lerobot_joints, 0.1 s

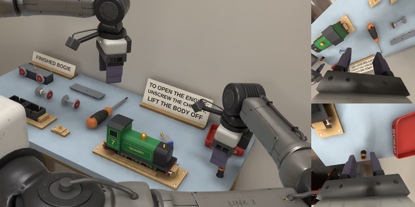R joints 80 53 -84 96 88 -85 133, 550 -297 912, 1 10 -100, 100 0 0, 37. L joints 98 19 -89 88 98 -94 29, 542 33 1040, 0 0 -100, 65 76 0, 58. Torso joints 434. Base. Camera -183 -438 1499, 77 35 -53, 47 -88 10
{"right_j1.pos": 80.5, "right_j2.pos": 52.6, "right_j3.pos": -84.2, "right_j4.pos": 95.7, "right_j5.pos": 87.9, "right_j6.pos": -84.8, "right_j7.pos": 132.9, "right_grip.pos": 39, "left_j1.pos": 98.5, "left_j2.pos": 18.8, "left_j3.pos": -89.1, "left_j4.pos": 88.3, "left_j5.pos": 97.7, "left_j6.pos": -94.0, "left_j7.pos": 29.1, "left_grip.pos": 62, "t1.pos": 434.5, "forward.pos": 0.0, "left.pos": 0.0, "turn_left.pos": 0.0}

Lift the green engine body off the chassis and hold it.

{"right_j1.pos": 81.7, "right_j2.pos": 51.1, "right_j3.pos": -85.8, "right_j4.pos": 96.0, "right_j5.pos": 84.5, "right_j6.pos": -88.0, "right_j7.pos": 134.6, "right_grip.pos": 39, "left_j1.pos": 98.5, "left_j2.pos": 18.8, "left_j3.pos": -89.1, "left_j4.pos": 88.3, "left_j5.pos": 97.7, "left_j6.pos": -94.0, "left_j7.pos": 29.1, "left_grip.pos": 62, "t1.pos": 434.5, "forward.pos": 0.0, "left.pos": 0.0, "turn_left.pos": 0.0}
